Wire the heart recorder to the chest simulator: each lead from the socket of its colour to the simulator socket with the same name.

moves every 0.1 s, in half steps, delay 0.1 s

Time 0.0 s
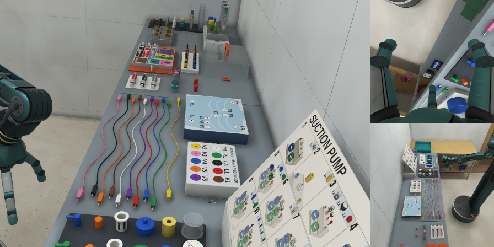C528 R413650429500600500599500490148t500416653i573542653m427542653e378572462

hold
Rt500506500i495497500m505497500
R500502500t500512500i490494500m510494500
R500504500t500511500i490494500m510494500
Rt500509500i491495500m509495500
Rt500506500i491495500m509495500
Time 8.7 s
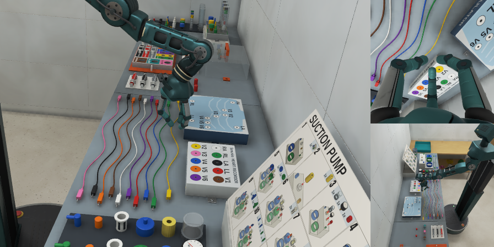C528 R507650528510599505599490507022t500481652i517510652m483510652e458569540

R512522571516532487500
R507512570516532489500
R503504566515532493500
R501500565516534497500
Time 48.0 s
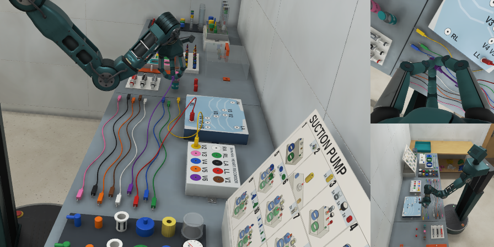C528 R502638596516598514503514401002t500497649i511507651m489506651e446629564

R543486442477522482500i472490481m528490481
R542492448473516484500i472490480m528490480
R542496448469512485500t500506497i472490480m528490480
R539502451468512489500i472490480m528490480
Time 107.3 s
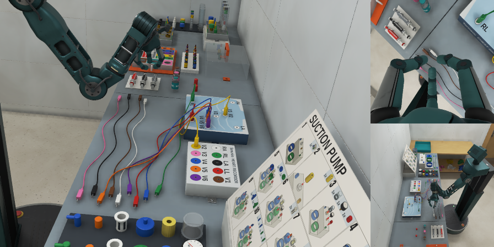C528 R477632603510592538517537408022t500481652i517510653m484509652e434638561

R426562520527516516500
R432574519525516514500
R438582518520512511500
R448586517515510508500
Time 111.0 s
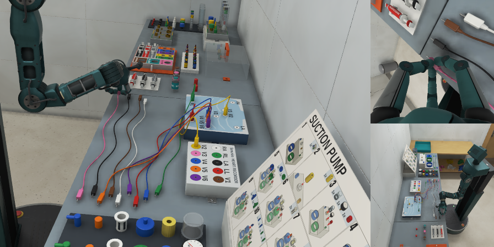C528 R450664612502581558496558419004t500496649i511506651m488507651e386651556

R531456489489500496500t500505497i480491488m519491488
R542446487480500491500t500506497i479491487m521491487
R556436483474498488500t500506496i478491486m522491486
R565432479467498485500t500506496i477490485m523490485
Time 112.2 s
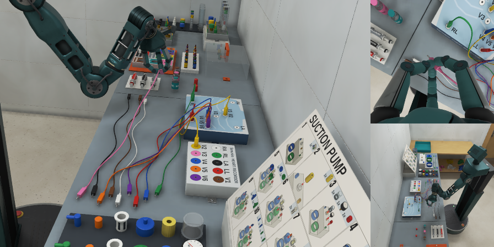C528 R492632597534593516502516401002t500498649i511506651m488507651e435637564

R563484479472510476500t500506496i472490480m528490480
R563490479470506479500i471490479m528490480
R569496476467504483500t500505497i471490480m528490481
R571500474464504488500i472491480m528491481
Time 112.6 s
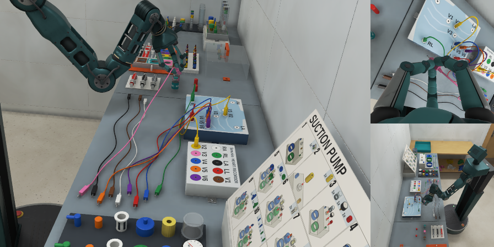C528 R506630591549587494496495400002t500498648i511506651m488507651e440633568

R567504477463502496500i472491480m528491481
R558508480462500500500i472491480m528491480
R544510485462502504500t500504497i472491480m528491480
R533510489463502506500t500504498i472491480m528491481
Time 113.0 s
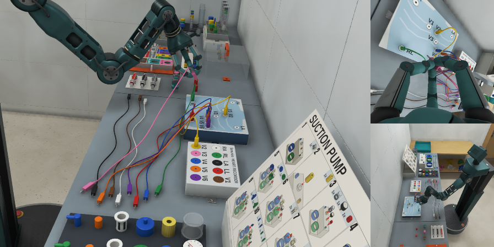C528 R520630585551581470495468405002t500498648i511506651m488507651e446627573

R529510491463502508500i472491481m528491481
R527512491463500510500t500503499i472492481m528491481
R527514491466496516500i472492481m528491481
R527516490469492521500i472492481m528492481
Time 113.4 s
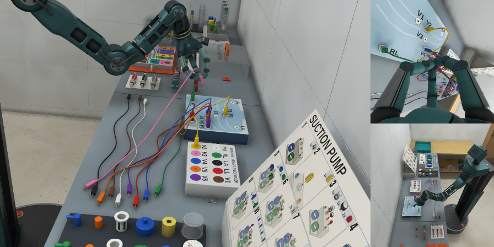C528 R526633583545573448497443418002t500497649i511506651m489507651e450621579

R528518487476490526500i472492481m528492481
R528520487483488529500i471492480m528492480
R528522485491484530500t500502499i471492480m529492480
R526524486496478527500i471492480m529492480
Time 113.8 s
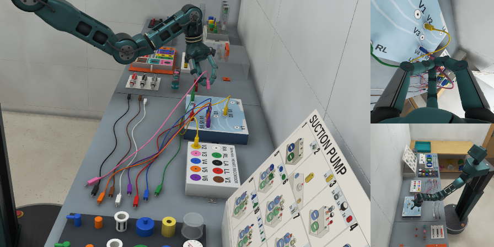C528 R532637580535571439516431429002t500497649i511506651m489507651e457612582

R524528484499472520500i471492480m529492480
R521532482500470514500i471492480m529492480
R523544480501478508500t500501500i471492480m529492480
R525552480501490504500i471492480m529492480
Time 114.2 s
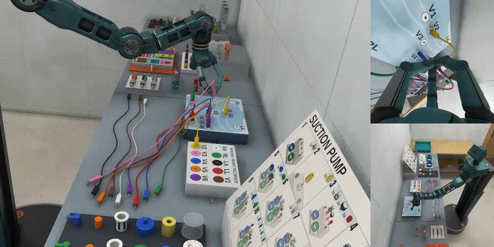C528 R537643576536575445539434435003t500497649i511506651m489507651e462605579

R519548483i471492480m529492480
R513534490t500501500i471492480m529492480
R505518495i470493480m529492480
Ri470493480m530493480
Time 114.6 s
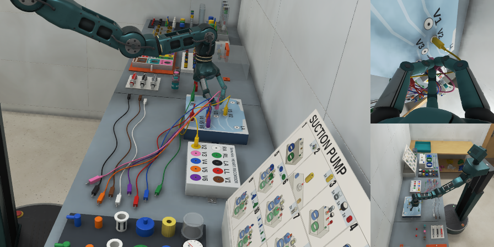C528 R541653573536576446541435436003t500497649i511506651m489507651e463604576

Ri470493480m530493480
Ri470493479m530493480
R500502500i470493479m530493480
R500506500498500498500i470493479m530493480
R500508500i470493479m530493479
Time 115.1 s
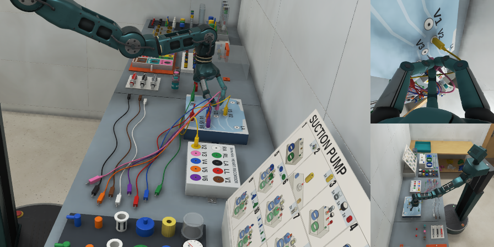C528 R541653573536576446541435436003t500497649i511506651m489507651e463604576

R500510500498498498500i470493479m530493479
R500510500497498496500i470493479m530493480
R500508500i470493479m530493480
R500508500t500514491i476486483m524486484
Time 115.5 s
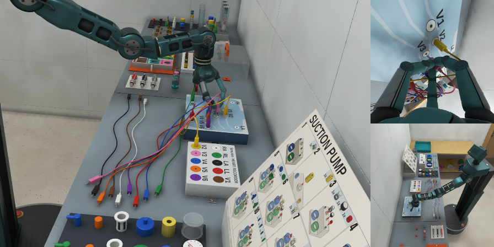C528 R541655573538574445540433438003t500497649i511506651m489507651e462605576

R500508500
R500508500
R500508500
R500510498
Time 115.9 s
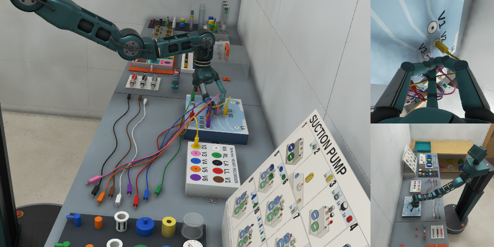C528 R541656573538574445540433438001t500500648i511506651m488507651e462606576

R502508498
R502506498
hold
hold
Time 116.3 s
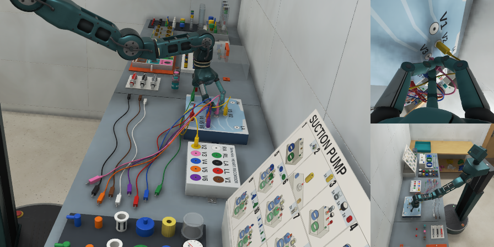C528 R541657573538574445540433438001t500500648i511506651m488507651e462606577

R502510498
R502514498
R501518496
R501518496
R503520495
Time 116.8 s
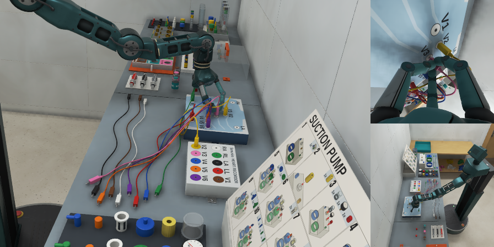C528 R541658573539574445540432438001t500500647i511506651m488507651e462606577

R503522493
R503526493500500502500
R503530493
hold
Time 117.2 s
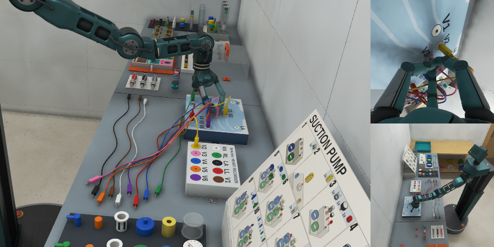C528 R541659573539573444539432438001t500500647i511506651m488507651e463605577

R503530491
hold
hold
R501522494
R501516496t500510494
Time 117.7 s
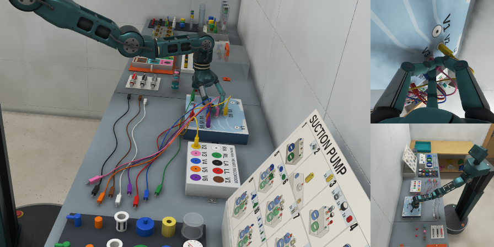C528 R541659573538573443540432439001t500500647i511506651m488507651e463604577

R502508498t500504497i482490488m518490488
R500502498t500491502i495497496m506497496
R500500498t500482505i504502501m497502501
Rt500482505i505503501m495503501
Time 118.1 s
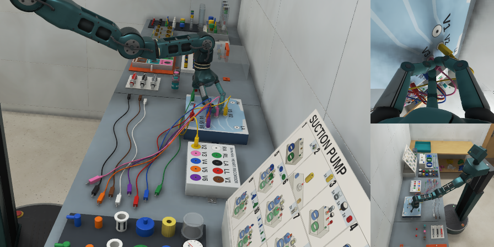C528 R541659573538574444540432438003t500498648i511507651m488507651e462605577

R500500500t500489503i505503501m495503502
R500498500m495503502
R496498503i501501500
R495494505m495503501
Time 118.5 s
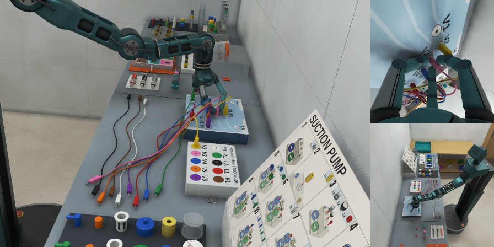C528 R541658573538574444540433438019t500483652i517510652m486508652e462605577

R495490505t500498501
R496484503i499500500
R500480500t500501500m499501500
R502478498t500504500i498499500m503498500
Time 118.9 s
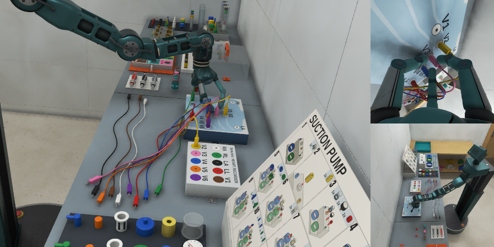C528 R540656574538574444540433438024t500480653i517510652m481511653e462607577

R502482498t500506500i496498500m505497500
R502488498t500506500i496498500m505497500
Rt500506500i496497500m505497500
Rt500506500i496497500m505497500
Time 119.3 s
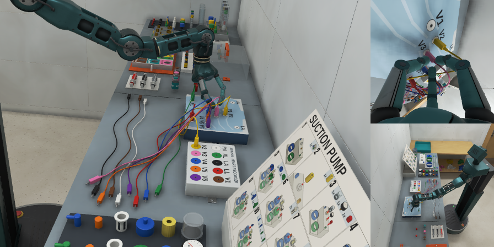C528 R540653574538574445540433438015t500486653i514508653m485509653e462606577

R500502498t500506500i495497500m505497500
Rt500506500i495497500m506497500
R500506498i495497500m506497500
R500510500i495497499m506497499
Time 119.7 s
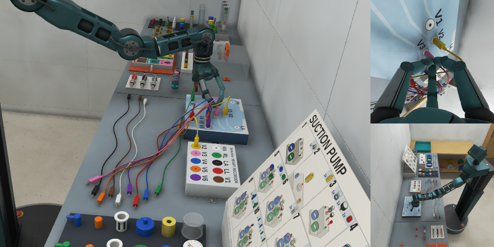C528 R540653574538574444540433438002t500493653i509505653m491505653e462606577

R500512500t500506497i494496497m507496496
R500512502t500507497
R498516500
R500520500
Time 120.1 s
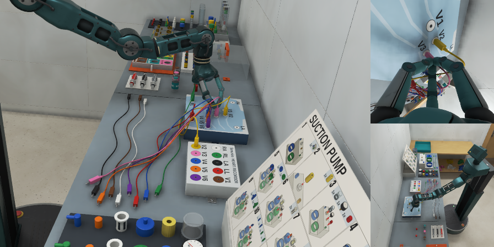C528 R540654574539574444540432438000t500494654i508505653m492505654e462606577

R500522500
R498524500
R498526500
hold
